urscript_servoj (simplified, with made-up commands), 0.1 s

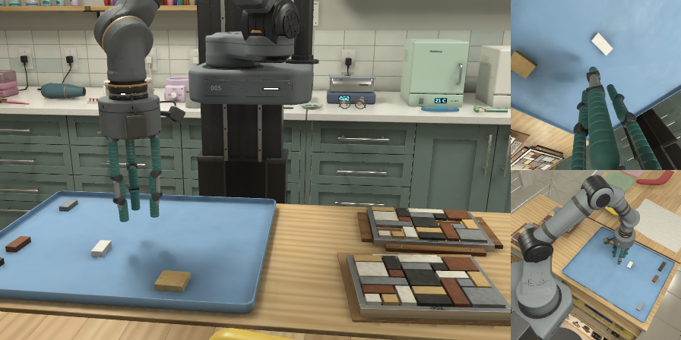R joints -42 72 49 96 -10 40 -39, 523 -97 74, 0 0 -100, -3 -100 0, 45. Torso joints 864. Base. Camera 1324 215 406, -95 -12 -30, -12 99 0
servoj([-0.7325, 1.2609, 0.8615, 1.6795, -0.1811, 0.7008, -0.6787])
rq_move(166)
set_torso([0.864])
set_base([0.000, 0.000, 0.0000])

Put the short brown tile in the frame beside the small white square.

servoj([-0.5960, 1.2051, 0.9001, 1.5839, -0.2057, 0.7616, -0.7650])
